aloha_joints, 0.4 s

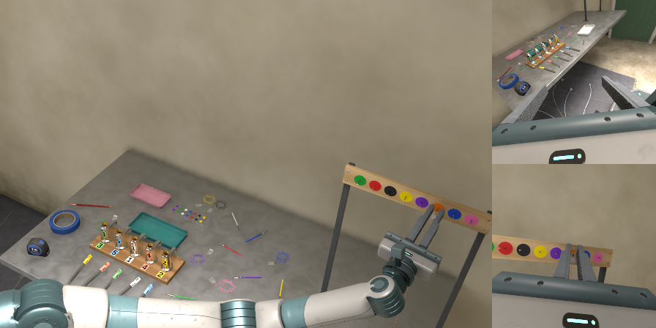R joints -17 66 127 54 65 -57 118, 8 -1117 1460, 55 -80 22, -82 -57 0, 14. L joints 24 26 -26 97 -92 80 -65, 522 72 994, -6 -86 -50, -99 10 -5, 128. Torso joints 871. Base. Camera -714 -339 2347, 72 -29 -63, -33 -94 5
[0.422, 0.455, -0.448, 1.692, -1.609, 1.403, -1.140, 1.00, -0.297, 1.160, 2.211, 0.950, 1.142, -0.999, 2.051, 0.11, 0.871, 0.000, 0.000, 0.000]

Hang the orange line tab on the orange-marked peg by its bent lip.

[0.422, 0.455, -0.448, 1.692, -1.609, 1.403, -1.140, 1.00, -0.289, 1.183, 2.203, 0.889, 1.151, -0.972, 2.009, 0.06, 0.871, 0.000, 0.000, 0.000]
